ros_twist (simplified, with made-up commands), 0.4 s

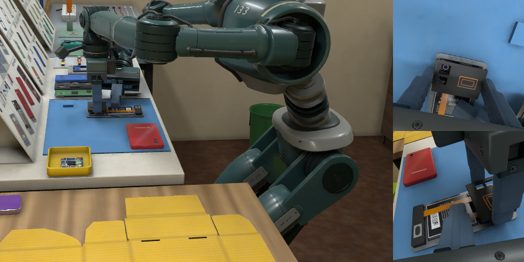R 416 -7 22, 15 89 -42, 99 -16 2, 0. L 462 9 28, 0 0 -100, -1 -100 0, 64. Base. Camera 507 1454 487, -19 -92 -34, -98 19 5

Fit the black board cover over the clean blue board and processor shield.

right_twist: {linear: {x: 0.000, y: 0.000, z: 0.000}, angular: {x: 0.00, y: 0.00, z: 0.00}}
right_gripper: {position: 0.000}
left_twist: {linear: {x: 0.000, y: 0.000, z: -0.007}, angular: {x: 0.00, y: 0.00, z: 0.00}}
left_gripper: {position: 0.057}
cmd_vel: {linear: {x: 0.000, y: 0.000}, angular: {z: 0.000}}
